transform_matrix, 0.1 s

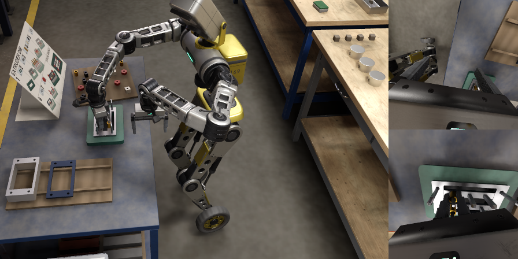R 527 24 51, 0 0 -100, 8 -100 0, 16. L 360 242 181, 0 0 -100, 98 -21 0, 110. Base. Camera 646 1340 1320, -28 -65 -71, -94 34 6
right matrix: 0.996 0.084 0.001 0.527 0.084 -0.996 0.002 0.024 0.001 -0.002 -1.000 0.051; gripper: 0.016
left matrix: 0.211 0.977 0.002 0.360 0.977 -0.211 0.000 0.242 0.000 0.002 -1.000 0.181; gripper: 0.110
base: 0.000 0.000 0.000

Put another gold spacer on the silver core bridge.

right matrix: 0.996 0.084 -0.004 0.527 0.084 -0.996 -0.005 0.024 -0.005 0.005 -1.000 0.049; gripper: 0.028
left matrix: 0.211 0.977 0.001 0.360 0.977 -0.211 0.000 0.242 0.000 0.001 -1.000 0.181
